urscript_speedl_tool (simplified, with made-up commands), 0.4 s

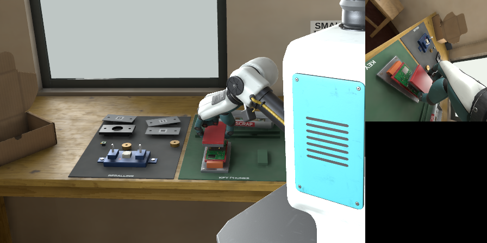R 55 580 1282, 3 90 43, -99 -2 13, 30, tips 15 16 124, 15 77 125, 6 45 63, -10 43 56, -22 42 51. Base. Camera 1429, -2 39 92, 100 5 0

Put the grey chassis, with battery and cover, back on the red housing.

speedl(in_tool([0.045, -0.009, -0.004, -0.01, -0.01, -0.01]), a=5)
rq_move(218)
set_thumb([0.000, 0.000, 0.000])
set_index([0.000, 0.000, 0.000])
set_middle([0.000, 0.000, 0.000])
set_ring([0.000, 0.000, 0.000])
set_little([0.000, 0.000, 0.000])
set_base([0.000, 0.000, 0.000])
